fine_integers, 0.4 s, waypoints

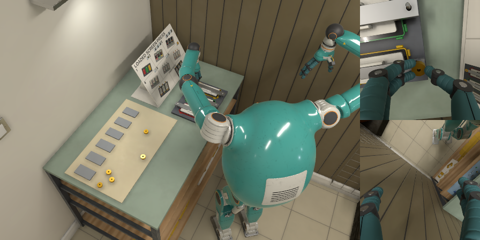R 267 -350 1153, 0 0 -100, 0 100 0, 126, tips 0 -75 146, 12 74 147, -12 74 147. L 636 164 861, 0 0 -100, 80 61 0, 14, tips 0 16 144, 12 -15 146, -12 -15 146. Base. Camera -711 571 2262, 60 -15 -79, -23 -97 0
26738,-34975,115285,3,-31414,18,12610,0,-7490,14558,1152,7363,14674,-1151,7364,14674,63647,16379,86068,13948,28142,-35,1397,0,1597,14445,1151,-1507,14598,-1151,-1513,14573,0,0,0

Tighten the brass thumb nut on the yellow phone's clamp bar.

26731,-35006,115305,-13,-31424,7,12610,0,-7487,14560,1151,7360,14675,-1152,7360,14675,63676,16110,86080,25105,18847,-72,30,0,-432,13452,1152,164,13896,-1151,143,13875,-12,21,3
